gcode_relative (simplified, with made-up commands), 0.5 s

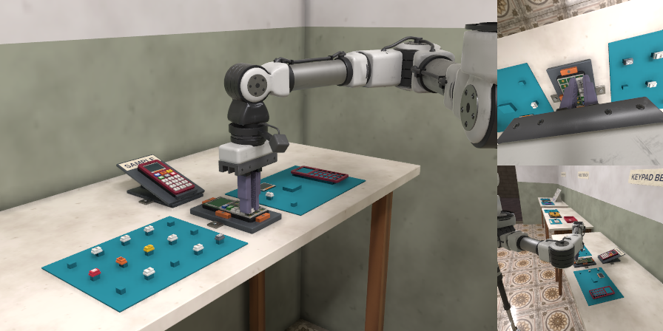R 647 52 43, 0 0 -100, 0 100 0, 12. Base. Camera 75 740 386, 61 -74 -29, -77 -64 -1

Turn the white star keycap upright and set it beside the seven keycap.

G91 G1 X0.1 Y-0.1 Z-6.0 A0.0 B0.0 C0.0 S10.3
